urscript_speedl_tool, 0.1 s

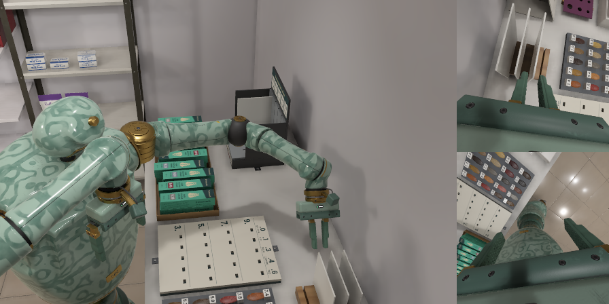R -217 733 688, 0 100 0, -54 0 -84, 110. L 262 982 898, 7 82 -57, -99 0 -12, 20. Base. Camera 1140, 1 60 80, 100 -1 0

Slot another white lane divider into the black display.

speedl(in_tool([0.000, 0.000, 0.000, 0.00, 0.00, 0.00]), a=5) # right
rq_move(0) # right
speedl(in_tool([-0.006, 0.006, 0.104, -0.01, -0.04, -0.01]), a=5) # left
rq_move(209) # left
set_base([0.000, 0.000, 0.00])
